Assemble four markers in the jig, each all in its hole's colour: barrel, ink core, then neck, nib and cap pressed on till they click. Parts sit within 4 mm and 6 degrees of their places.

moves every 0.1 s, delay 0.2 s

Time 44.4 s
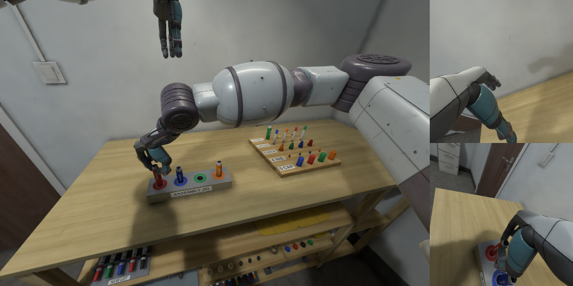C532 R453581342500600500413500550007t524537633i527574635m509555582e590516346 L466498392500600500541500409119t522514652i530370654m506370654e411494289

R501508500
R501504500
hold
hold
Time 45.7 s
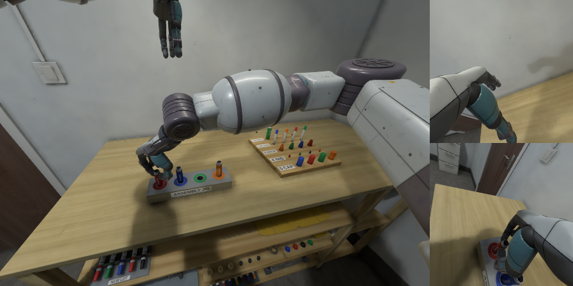C532 R453584342500600500413500550012t524533633i526578636m509554582e590518346 L466498392500600500541500409119t522514652i530370654m506370654e411494289

R505468504t500492501i499511500m500500508
R515471511t500496500i499506500m500500506e518492492
R528480520t500500499m500500504e530500489
R538491528e540509487
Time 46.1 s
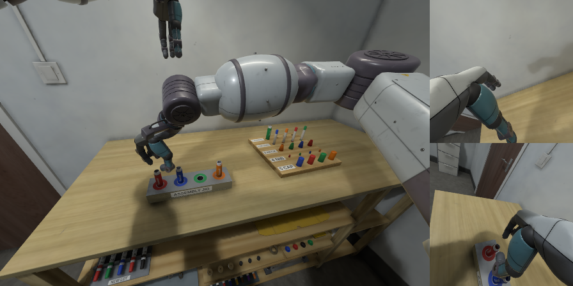C532 R456573345500600500413500550026t524525634i525589635m509554590e594513344 L466498392500600500541500409119t522514652i530370654m506370654e411494289

R543496532500499500500e542513485
R544500533500498500500e542513483
R544500533e538511482
R544501533500498499500e534514483
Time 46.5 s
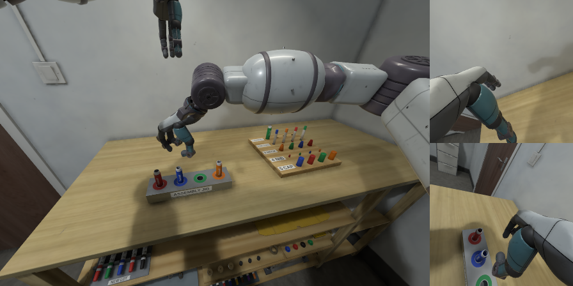C532 R473570357499600500412499548025t524526633i525590635m509554592e612517337 L466498392500600500541500409119t522514652i530370654m506370654e411494289

R544501533500498499500e532515483
R544501533499498500500
R544500533500498500500
R544500532500498499500
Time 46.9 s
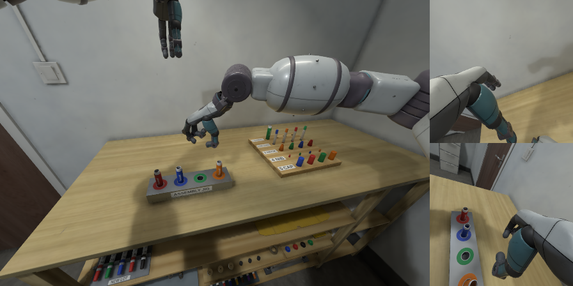C532 R495571373499600500411500545025t524526633i525590635m509554592e627523329 L466498392500600500541500409119t522514652i530370654m506370654e411494289

R543500532500498499500e520512486
R543501533500498500500
R544502533500497500500
R544500533
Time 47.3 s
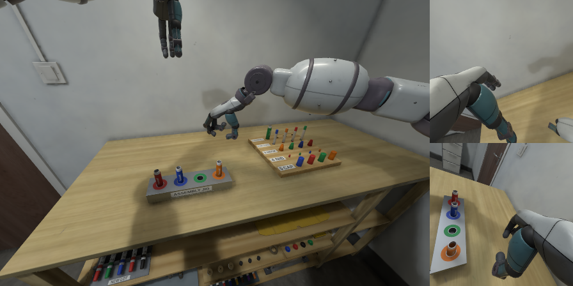C532 R512571386500600500410500543025t524526633i525590635m509554592e636528323 L466498392500600500541500409119t522514652i530370654m506370654e411494289

R544500532500498499500
R543500532500497499500
R543500533e505508497
R544501533500498500500
